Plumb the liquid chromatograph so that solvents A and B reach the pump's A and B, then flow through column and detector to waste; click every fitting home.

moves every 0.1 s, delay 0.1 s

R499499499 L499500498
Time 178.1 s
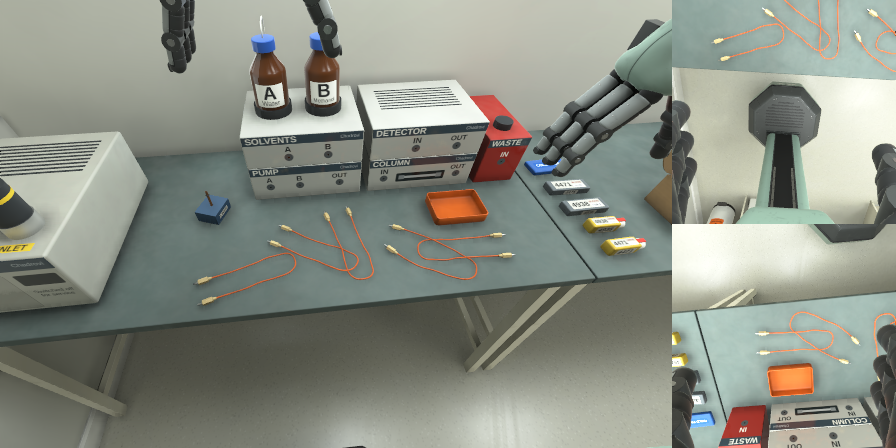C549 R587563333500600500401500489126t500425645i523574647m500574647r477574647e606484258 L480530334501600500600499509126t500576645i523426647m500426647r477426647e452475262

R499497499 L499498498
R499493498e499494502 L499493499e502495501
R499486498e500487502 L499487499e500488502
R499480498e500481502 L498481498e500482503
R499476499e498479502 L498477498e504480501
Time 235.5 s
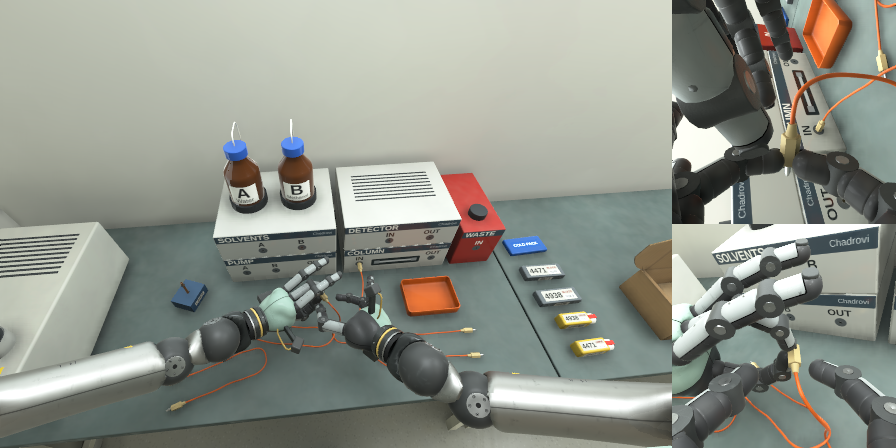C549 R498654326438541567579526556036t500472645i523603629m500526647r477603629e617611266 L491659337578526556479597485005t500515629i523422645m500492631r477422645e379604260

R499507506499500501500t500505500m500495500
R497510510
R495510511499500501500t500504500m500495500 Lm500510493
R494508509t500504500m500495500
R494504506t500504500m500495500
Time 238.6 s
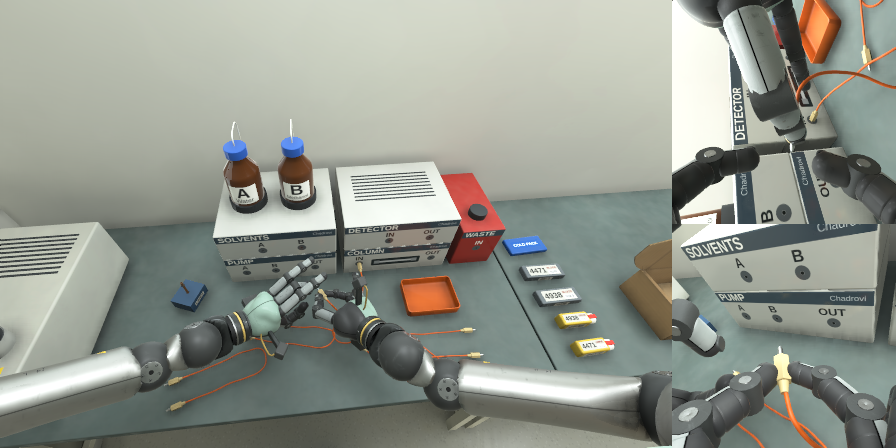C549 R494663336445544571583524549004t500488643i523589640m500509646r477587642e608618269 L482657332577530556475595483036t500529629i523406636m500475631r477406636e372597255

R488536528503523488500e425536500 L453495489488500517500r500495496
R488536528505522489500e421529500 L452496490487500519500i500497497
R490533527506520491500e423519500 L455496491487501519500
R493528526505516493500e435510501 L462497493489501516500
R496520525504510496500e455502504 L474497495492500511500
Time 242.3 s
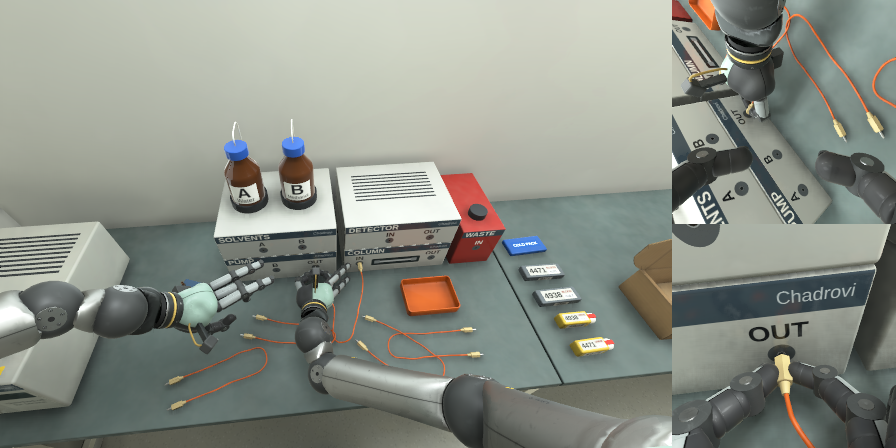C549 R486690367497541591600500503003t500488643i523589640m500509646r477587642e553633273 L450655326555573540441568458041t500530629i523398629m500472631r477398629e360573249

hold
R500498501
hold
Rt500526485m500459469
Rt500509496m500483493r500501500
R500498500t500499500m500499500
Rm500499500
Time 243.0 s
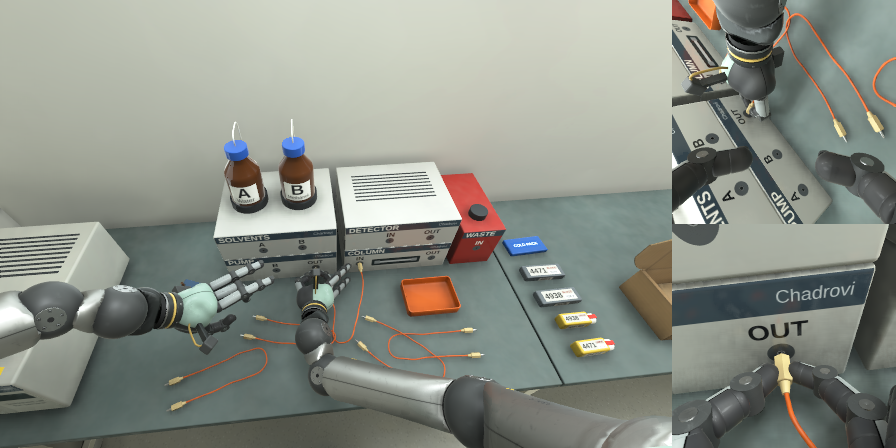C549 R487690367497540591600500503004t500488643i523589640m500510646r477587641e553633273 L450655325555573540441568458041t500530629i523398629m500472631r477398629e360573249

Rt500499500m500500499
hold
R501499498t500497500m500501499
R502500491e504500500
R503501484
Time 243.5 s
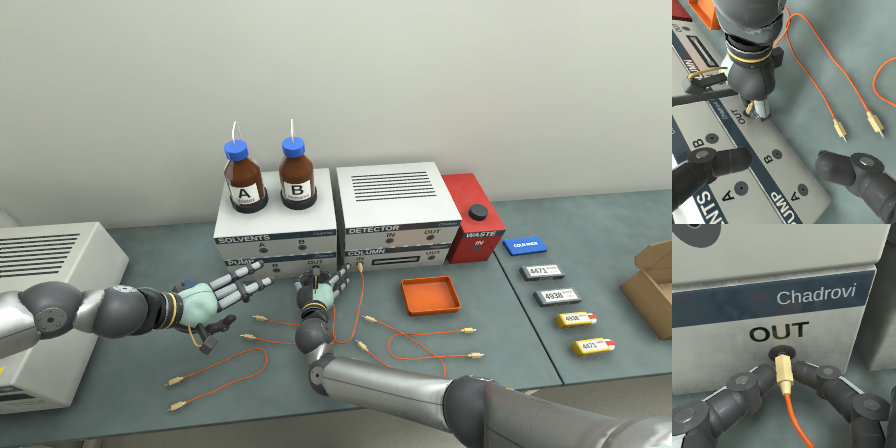C549 R487690366497540592600500503010t500485643i523589640m500513646r477587641e554633272 L450655325555573540441568458041t500530629i523398629m500472631r477398629e360573248

R503500488
Ri500504497m500502500r500504498
Rt500499501i500509494m500504500r500510493
R501500499r500511492
Ri500505496
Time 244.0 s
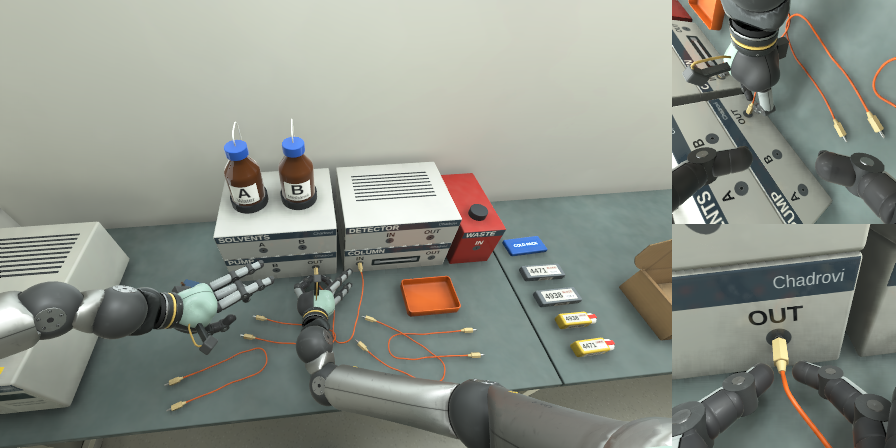C549 R487690362497540592600500503013t500483643i523591639m500514646r477591639e555634271 L450655325555573540441568458041t500530629i523398629m500472631r477398629e360573248

Rt500499501i500508494r500506495
R501498499t500501501i500507494m500497501r500506495
Rt500503501
R501498500t500504500m500496500
Rt500505500m500494500
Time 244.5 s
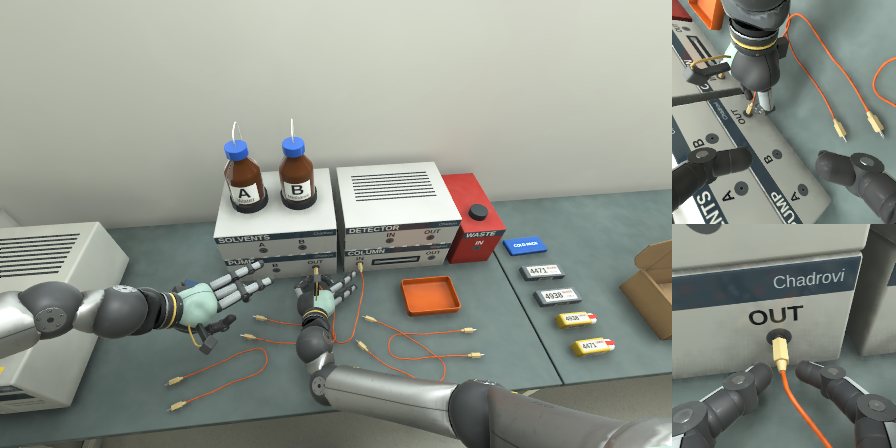C549 R487690362497540591600500503015t500483645i523601630m500515647r477602630e555634271 L450655325555573540441568458041t500530629i523398629m500472631r477398629e360573248

Rt500505500m500494500
Rt500504500m500495500
Rt500505500m500494500
Rt500503499m500494498
Rt500512494i500496504m500481490r500498502
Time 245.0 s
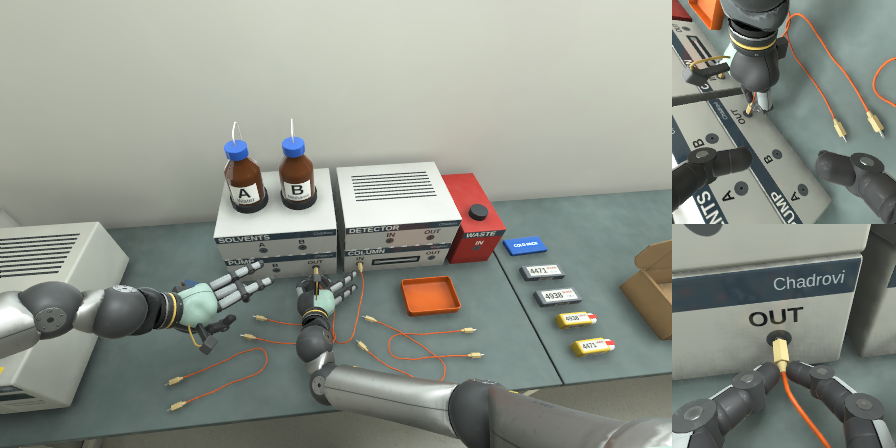C549 R487690362497540591600500503003t500488645i523602629m500509647r477602630e555634271 L450655325555573540441568458041t500530629i523398629m500472631r477398629e360573248

Rt500521489i500494505m500469481r500495504
Rt500523488i500494505m500466478r500492507
Ri500494505
R501499501i500494505r500494505
R500499503i500493505r500493505
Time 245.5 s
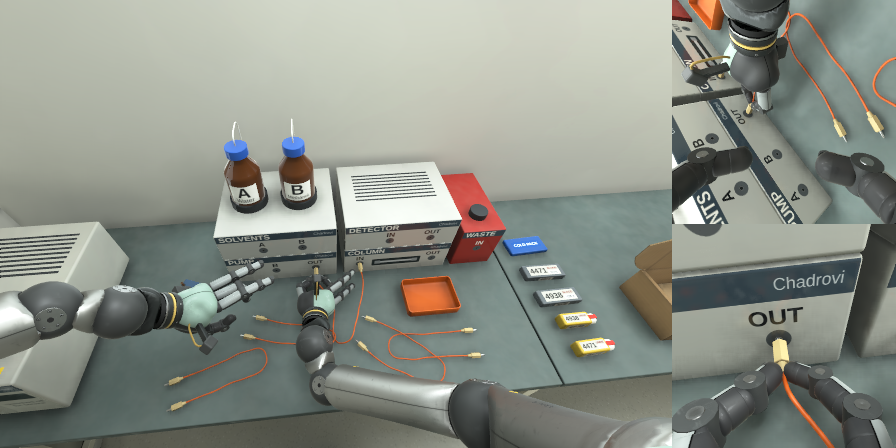C549 R487690363497540591600500503000t500490644i523596635m500507646r477595636e555634271 L450655325555573540441568458041t500530629i523398629m500472631r477398629e360573248

R500498506i500494504
R500497508
R501496511i500495503
R501496514
R501496516i500495503
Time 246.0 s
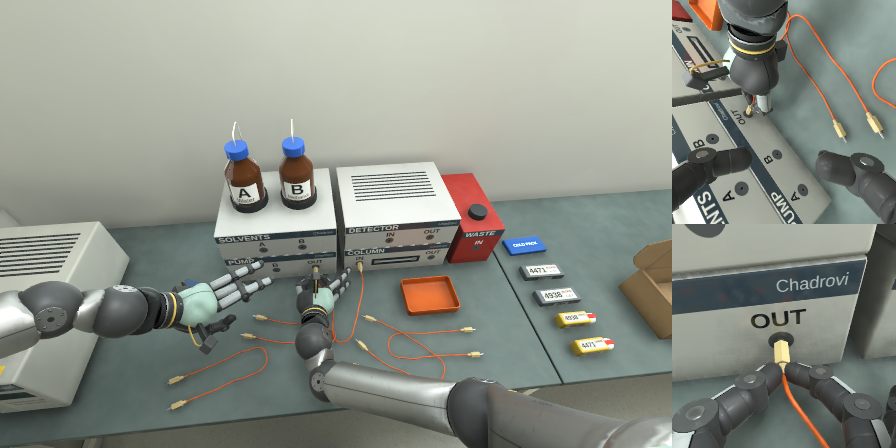C549 R487690365497541591600500504000t500490644i523587641m500507646r477586642e554633273 L450655326555573540441568458041t500530629i523398629m500472631r477398629e360573250

R500497516
R500495517
R500493520
R500493521i500498501
hold
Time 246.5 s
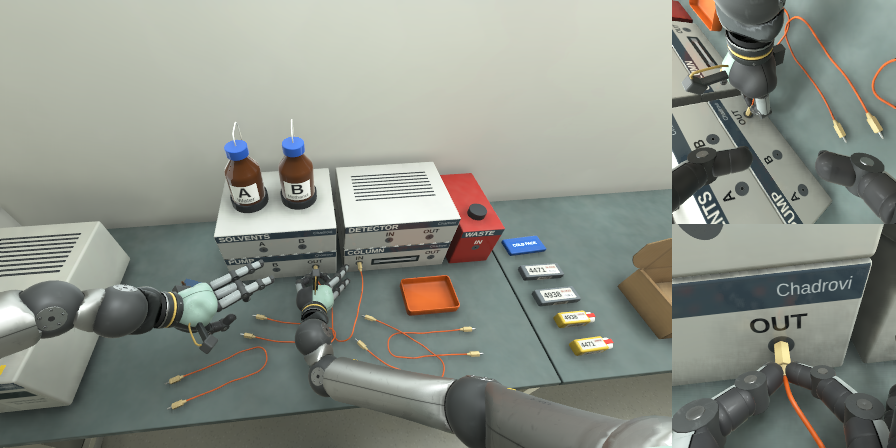C549 R486690367497542591600499504000t500491644i523583643m500508645r477586642e553633274 L450655326555573540441568458041t500530629i523398629m500472631r477398629e360573250

hold
R501495513
R502497506e500498504
R502498502
R502499499
R502499499
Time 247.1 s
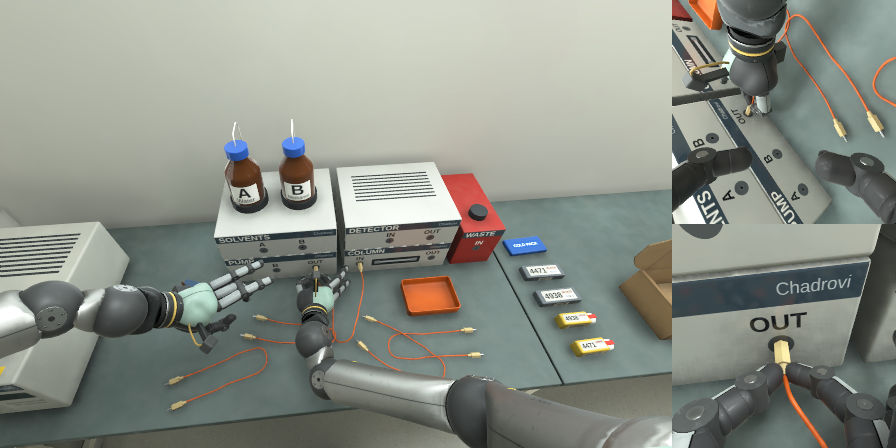C549 R487690364497541591600500503000t500491644i523583643m500508646r477586642e554633272 L450655325555573540441568457041t500530629i523398629m500472631r477398629e360573249

hold
hold
Rt500519490i500498501m500470482
Rt500516492m500474486r500503498 L501500499499499500500
R502499499t500508495i500504497m500484491r500504497 L500504500496497502500
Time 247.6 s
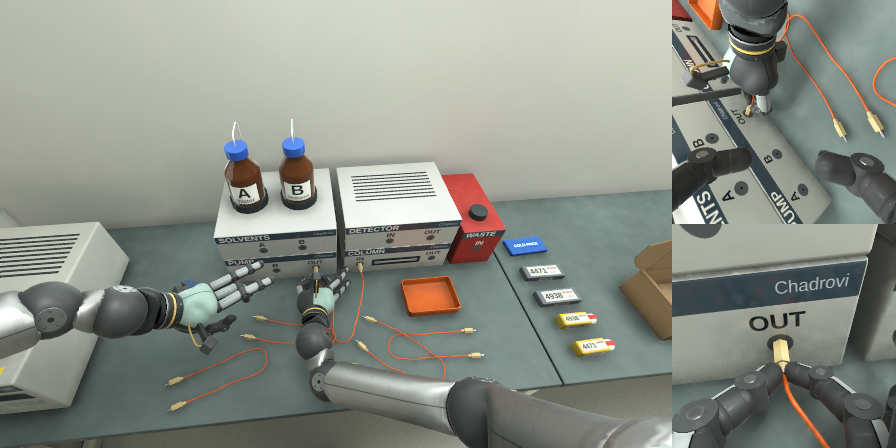C549 R487690364497540591600500503000t500490644i523582643m500507646r477586642e554633272 L450655325555573540441568458041t500530629i523398629m500472631r477398629e360573248

R502499498t500494499i500512493m500503498r500511492 L499509501491494504500
R501499498t500484500i500519487m500517500r500517487 L497517503484488507500
R501498497t500483501i500516488m500520501 L495524503479483510500
R501496494t500485501i500510492m500518501 L495528504477479513500
R502493490t500492501i500507494m500508501r500504496 L494530504477477515500e533510554
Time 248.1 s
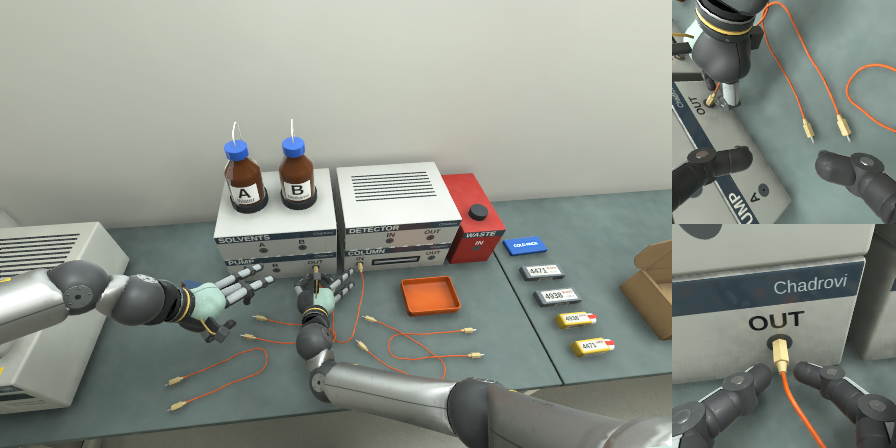C549 R487689363497540591600500503027t500477644i523597634m500522646r477600631e555633272 L447665326539588528446546430041t500530629i523398629m500472631r477398629e367577264

R502486483t500497500m500502500 L494531505479476517500
R504481477i500503497r500501499 L494532505481476517500
R511479474500499500500e521501496 L496533503485480515500
R520477475500497499500r500503498e533499499 L497533501490485512500
R534478478500494497500r500503497e549495499 L499526500494491508500
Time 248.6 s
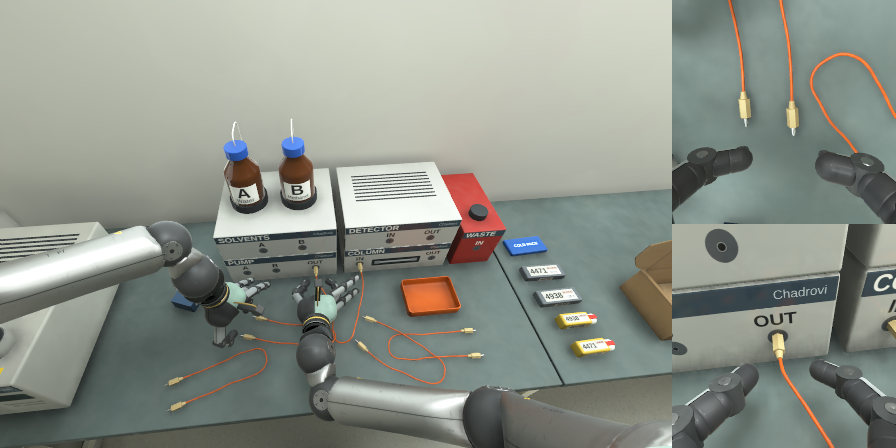C549 R489682354496541591600500504037t500472645i523602629m500526646r477600632e562634269 L443681328508599506472508404041t500530629i523398629m500472631r477398629e383583283

R545479481500492496500r500502498e563489499 L500516500497495505500
R553479483500491496500e572480499 L500508499
R556479484500490496500e575471497
R555479485500489496500e574462495 L501499499
R556480484501489496500e572453493
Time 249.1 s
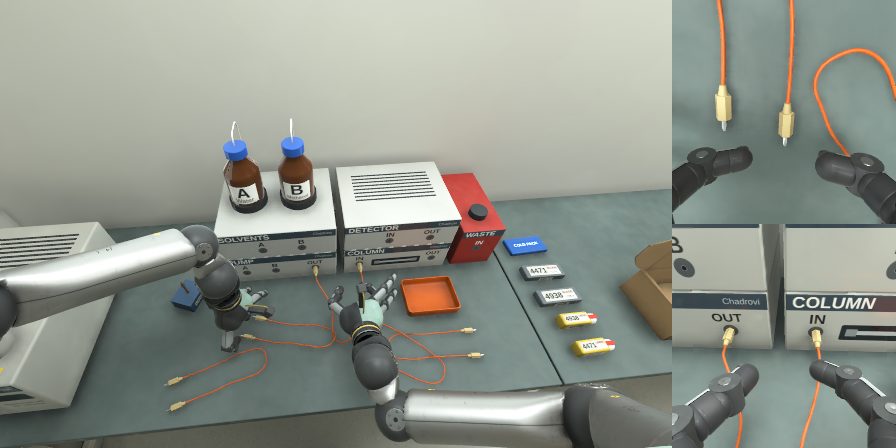C549 R513671344485542589598493519037t500472645i523603629m500526646r477603629e595626268 L442690328500600500481500402041t500530629i523398629m500472631r477398629e390587288

R555481484502490496500e565448490
R550482485502491497500e555447488
R537486489501493498500
R524490493501495498500
R511495496
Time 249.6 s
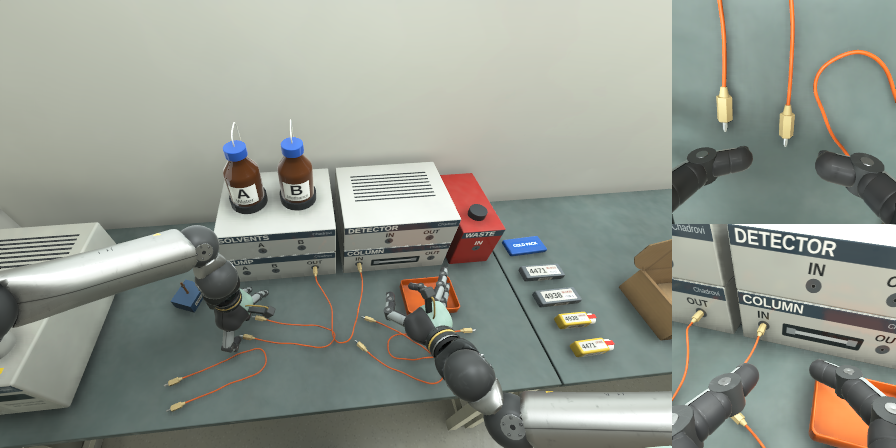C549 R539661337472542586592487536037t500472645i523603629m500526646r477603629e626601263 L442690328500600500481500402041t500530629i523398629m500472631r477398629e390587288

hold
hold
hold
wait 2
L499499499
R499500499 L498499499
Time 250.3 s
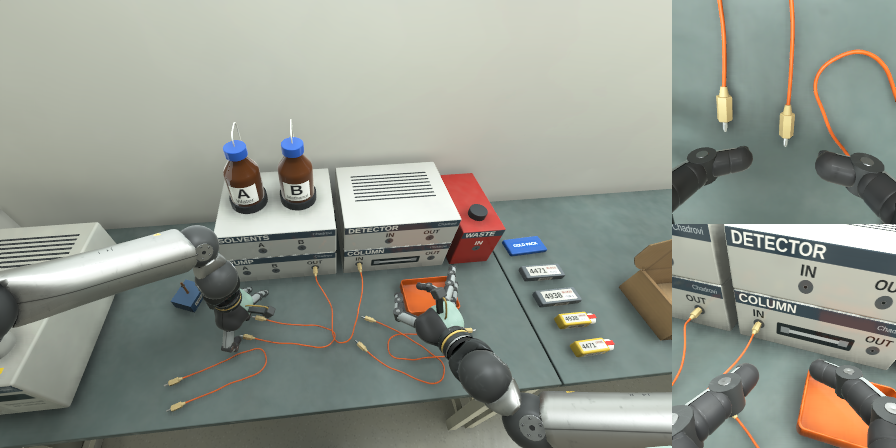C549 R542660336471542586591486538037t500472645i523603629m500526646r477603629e629597261 L442690328500600500481500402041t500530629i523398629m500472631r477398629e390587288

hold
hold
hold
L500508499500499500500t500496500m500504500
L499517498500498500500t500494500m500505500
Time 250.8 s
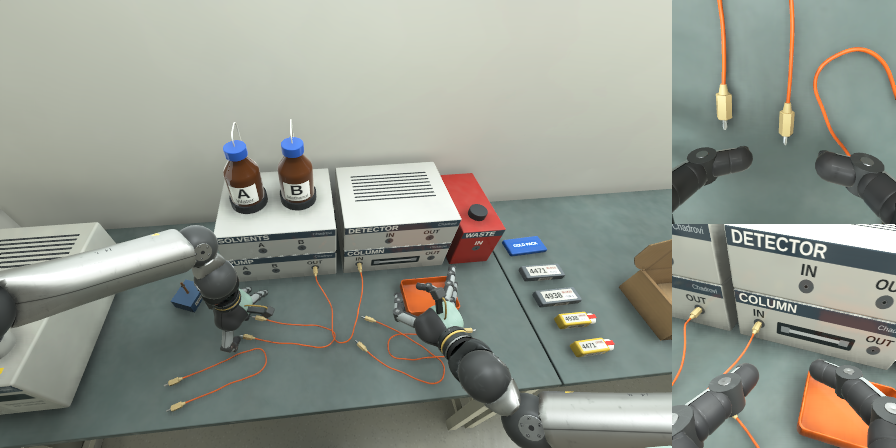C549 R542660336471542586591485538037t500472645i523603629m500526646r477603629e629598261 L442690329500600500481500402041t500530629i523398629m500472631r477398629e390587288

L499520498500498500500t500495500m500505500
L499517499t500496500m500505500
L499515499500499500500m500505500
L500510500t500498500m500505500
L500506499t500497500m500505500
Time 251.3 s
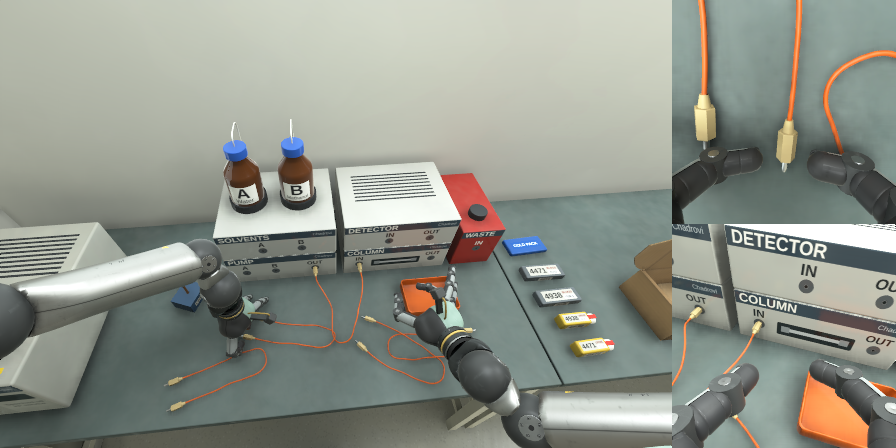C549 R542660336471542586591485538037t500472645i523603629m500526646r477603629e629598261 L441700328500600500484500401028t500524629i523398629m500479631r477398629e392592287

L500503499t500496500m500505500
Lm500505500
Lt500496500m500505500
Lt500496500m500505500
Lt500496500m500505500
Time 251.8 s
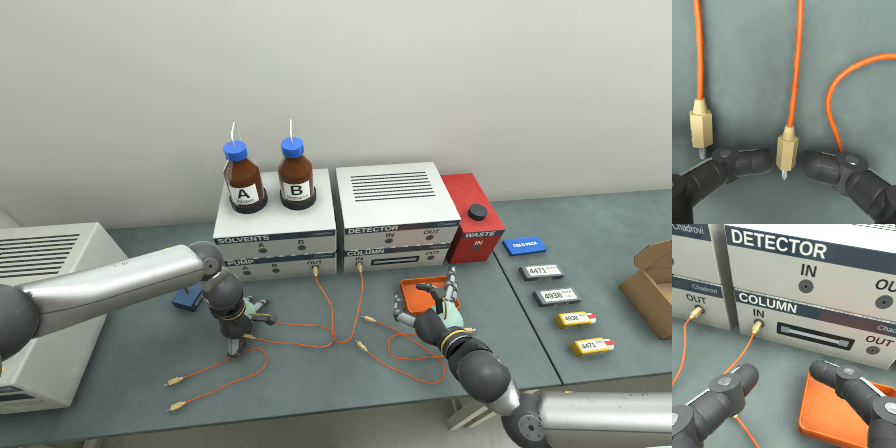C549 R542660336471542586591485538037t500472645i523603629m500526646r477603629e629598262 L442701329500600500484500401016t500520629i523398629m500486630r477398629e393593287

Lt500496500m500505500
Lt500496500m500505500
Lt500501500m500500501
Lt500499499i500501501m500502499r500501501
Lt500498498i500502502m500504497r500504503
Li500504503r500505505
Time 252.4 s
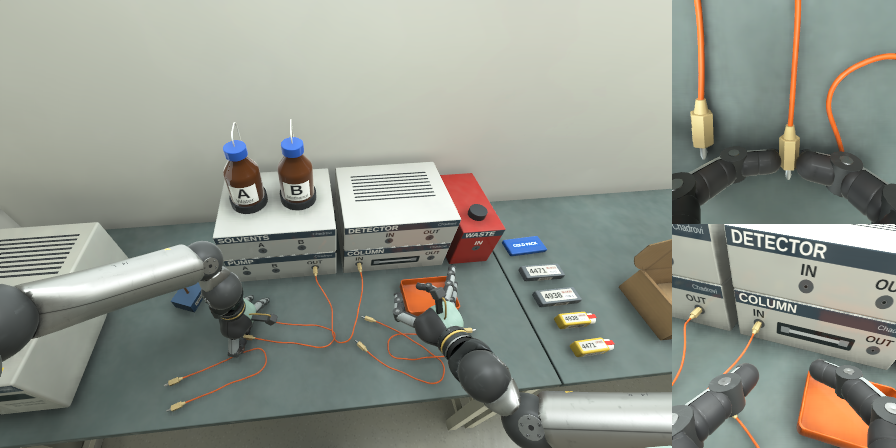C549 R542660336471542586591486538037t500472645i523603629m500526646r477603629e629598262 L442701329500600500484500401009t500517629i523398629m500491630r477398629e393593287

L499498498t500497499i500505504m500505498r500506505
L499494498t500497499i500505504r500506505
L499490498500500500500r500506505
L499487499t500496499i500504503m500504499r500505504
L500484499i500505504m500505498r500505503
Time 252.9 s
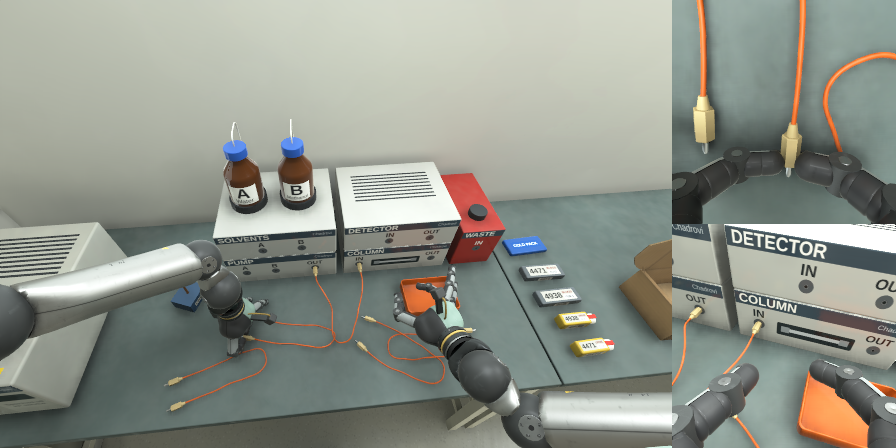C549 R542660336471542586591486538037t500472645i523603629m500526646r477603629e629597261 L441698328500600500484500401006t500516628i523403634m500492630r477405635e391591287

L500484500t500495498i500506504m500506497
L499490500t500495498i500507504m500508496r500504503
L499496499i500507504r500507504
Lt500495498i500506504m500509495
Lr500504502
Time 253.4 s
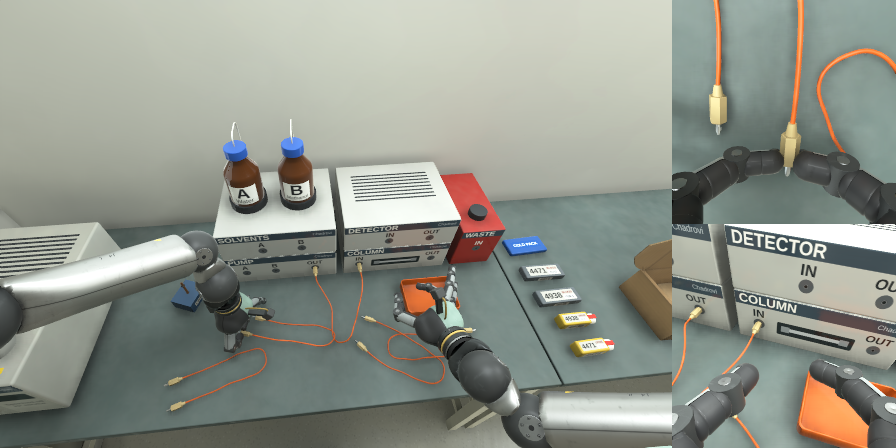C549 R542660336471542586591486538037t500472645i523603629m500526646r477603629e629597261 L441693328500600500484500401005t500515629i523411639m500492631r477410639e390590287

L500498499i500505503r500505502
L500491499501501499500i500506503r500505503
L500481499501503499500i500507503r500505503
L499467499502505498500i500505503r500504502e487482499
L499454499503506497500e482475497
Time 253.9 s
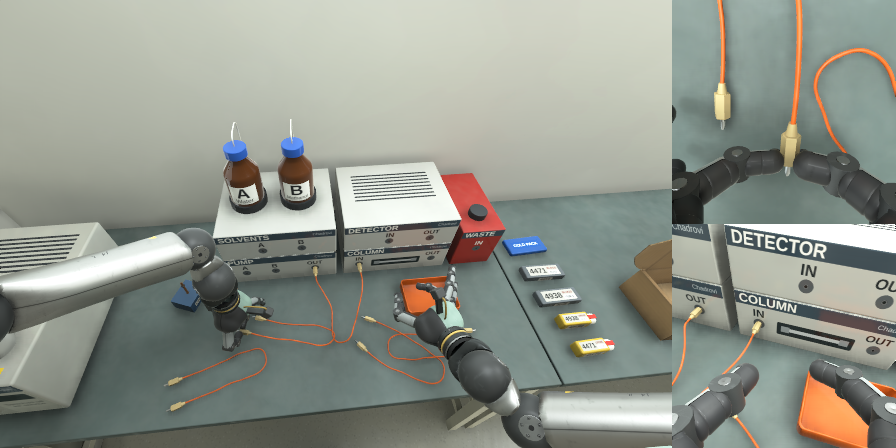C549 R542660336471542586591486538037t500472645i523603629m500526646r477603629e629597261 L442689328501600501482501402005t500515629i523419643m500492631r477419644e389588286

L499446499503507496500e481466498
L499442499503507496500e483458500
L498443499502507496500e484452499
L499442499503508496500e486454496
L501443500504508495500e486466490
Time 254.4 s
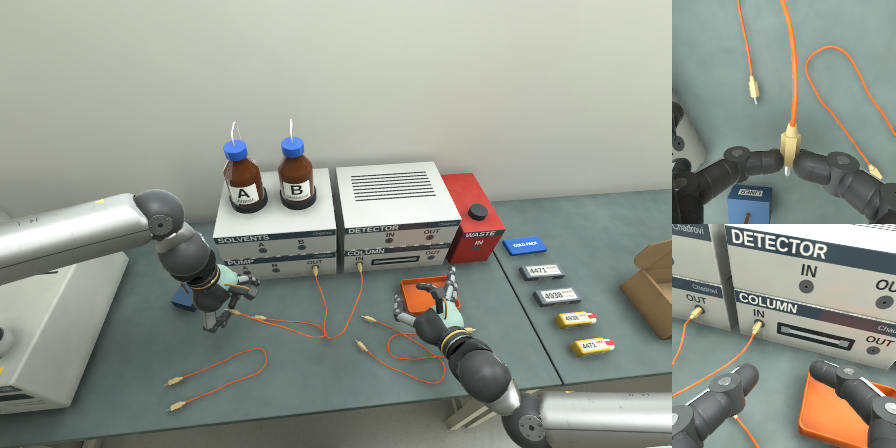C549 R542660336471542586591485538037t500472645i523603629m500526646r477603629e629597261 L441660328508599507470509405005t500515629i523422645m500492631r477422645e378567285

L504441503506508494500e486473487
L507442506508509491500e484478484
L511441510510510489500e484481481
L513439513512509488500
L514441512513509488500
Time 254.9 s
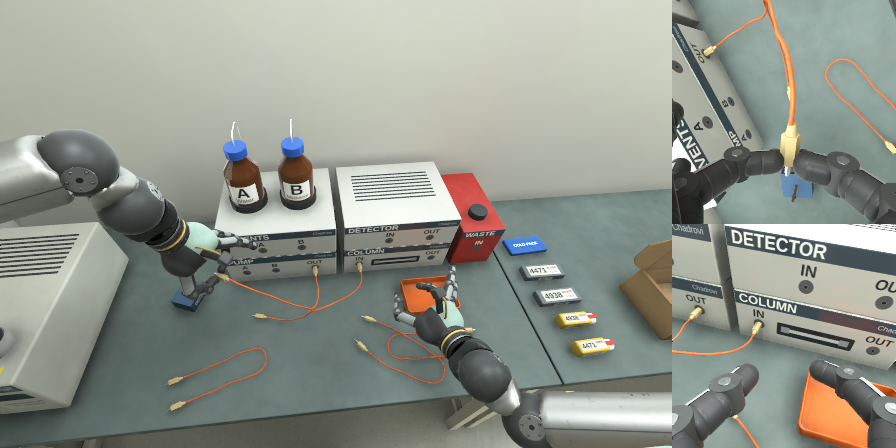C549 R542660336471542586591485538037t500472645i523603629m500526646r477603629e629598261 L445629332524596518457527414005t500515629i523422645m500492631r477422645e370553276

L514441512513509488500
L515440513514509488500
L516441513514509488500
L518443513515508489500
L525452514515507490500
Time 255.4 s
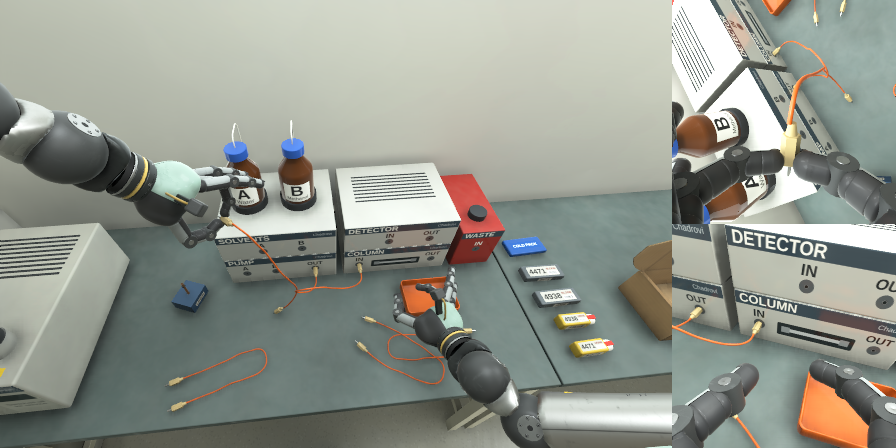C549 R542661336471542586591485538037t500472645i523603629m500526646r477603629e629598262 L455593340550579536453560435005t500515629i523422645m500492631r477422645e364547266

L535462515514507491500
L547475516513507492500
L555484516513506493500e517504528
L557489515513505494500e522503531
L553490513512504495500
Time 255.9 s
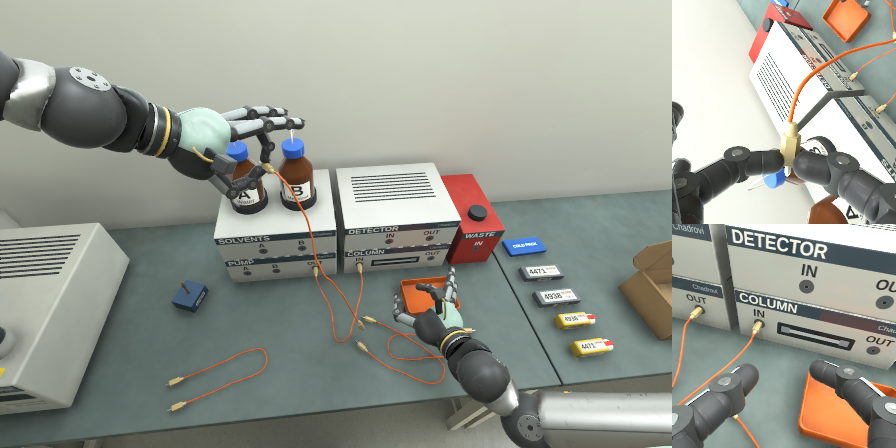C549 R542660336471542586591485538037t500472645i523603629m500526646r477603629e630597262 L478576350565560547456580459005t500515629i523422645m500492631r477422645e372547278

L540492509509503495500
L524495505506502497500
L510497501
L502499499501500499500
L499499499501500499500
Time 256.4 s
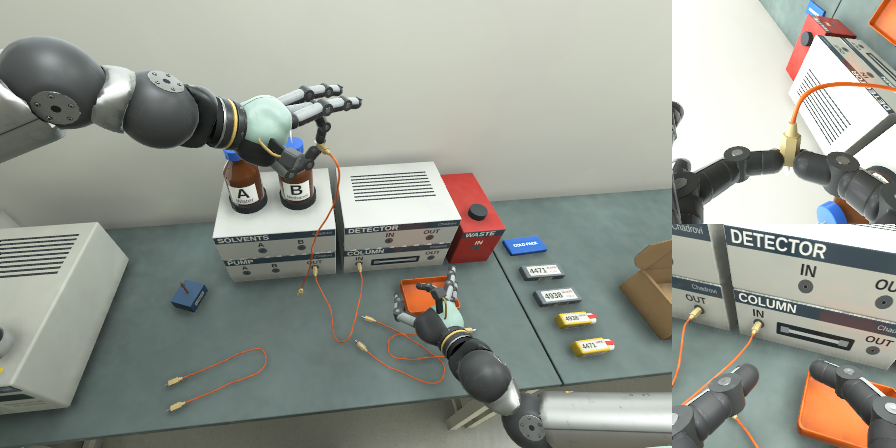C549 R542660336471542586591486538037t500472645i523603629m500526646r477603629e629597261 L494573354570551550459586471005t500515629i523422645m500492631r477422645e377549285

hold
hold
L500500498
hold
B500505500
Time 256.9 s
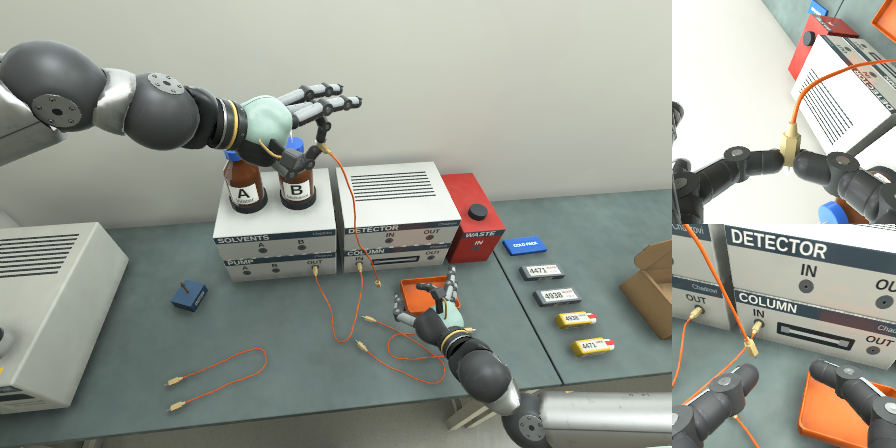C549 R542660336471542586591486538037t500472645i523603629m500526646r477603629e629597261 L494573354571550551460587471005t500515629i523422645m500492631r477422645e377549285

B500516500
B500529500
B500542500
B500552500
B500559500
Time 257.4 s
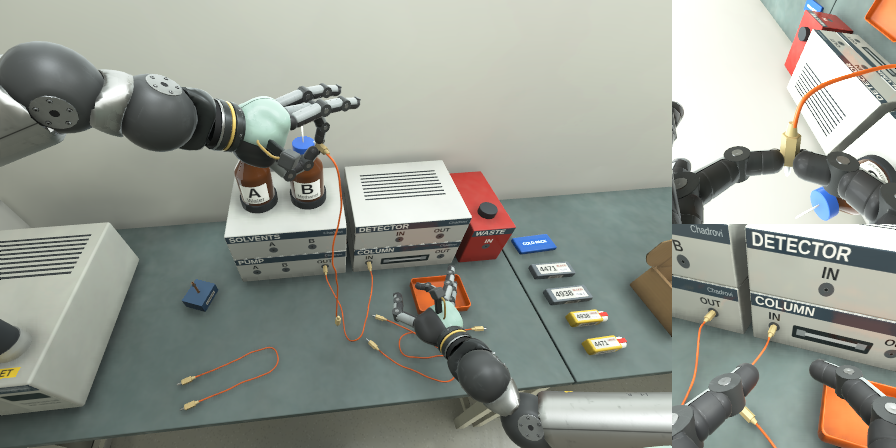C549 R540660336471542586591486538037t500472645i523603629m500526646r477603629e624598261 L493573354570550551459587471005t500515629i523422645m500492631r477422645e371550284

B500561500
B500563500
B500560500
B500555500
B500546500
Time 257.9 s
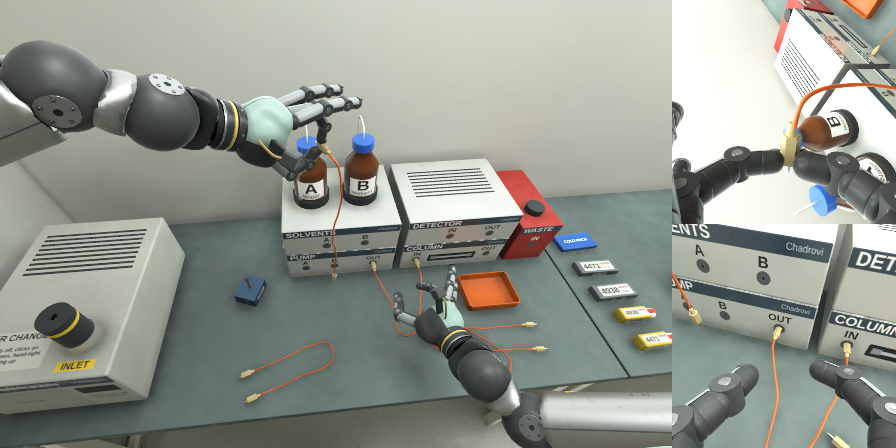C549 R542660336471542586591485538037t500472645i523603629m500526646r477603629e630597261 L494573354571550551460587471005t500515629i523422645m500492631r477422645e377549285

B500536500
B500524500
B500511500
hold
hold
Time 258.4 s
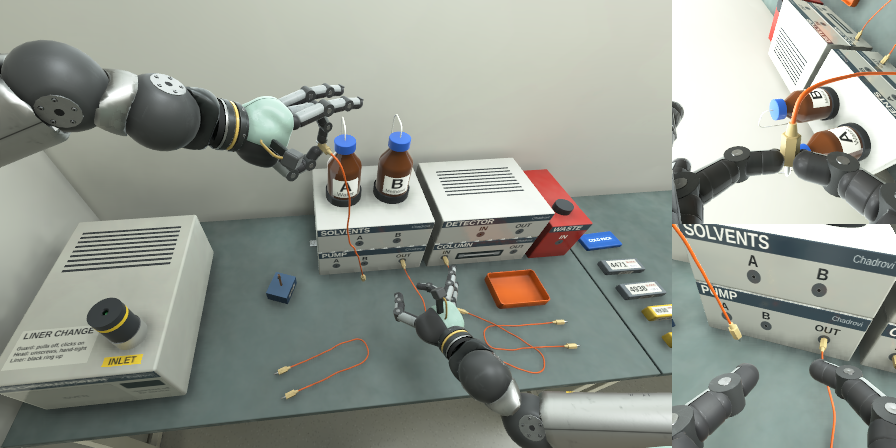C549 R543660336471542586591485538037t500472645i523603629m500526646r477603629e632597262 L495573354571549551460587471005t500515629i523422645m500492631r477422645e380549286

hold
hold
hold
Lt500495498m500509493
hold
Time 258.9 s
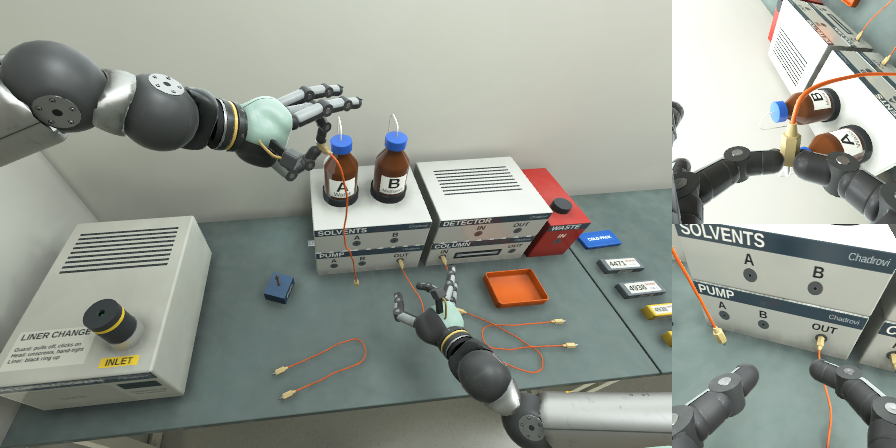C549 R542660336471542586591486538037t500472645i523603629m500526646r477603629e629597262 L494573354570550551460587471005t500515629i523422645m500492631r477422645e377549285

hold
hold
hold
hold
hold
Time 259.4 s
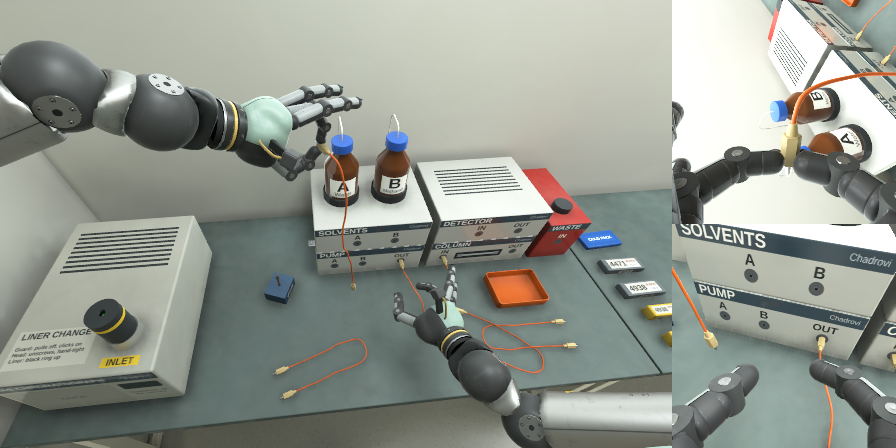C549 R542660336471542586591486538037t500472645i523603629m500526646r477603629e629597261 L494573354570550551460587471005t500515629i523422645m500493630r477422645e377549285

hold
hold
L500504498
L500509497
L499517497
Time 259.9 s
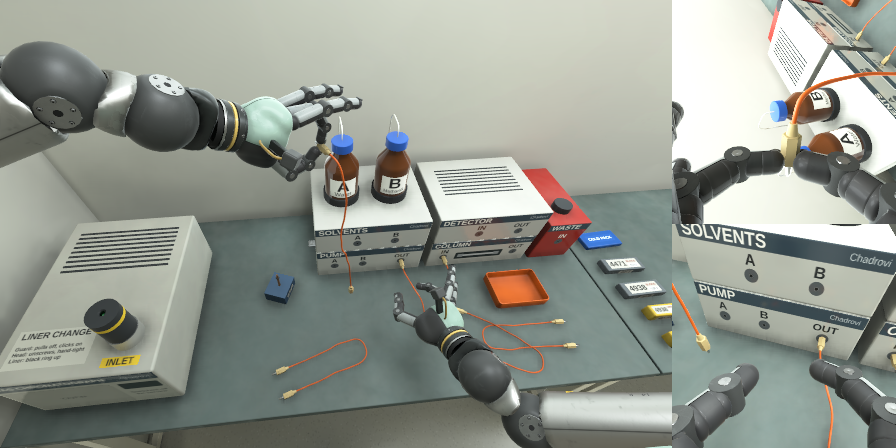C549 R542660336471542586591486538037t500472645i523603629m500526646r477603629e629597261 L494574354570550551460587471005t500515629i523422645m500493630r477422645e377550285

L499524496501500499500
L500529495
L500529495501500499500
L500531495501500498500
R498499498 L500533494501500498500e496519493
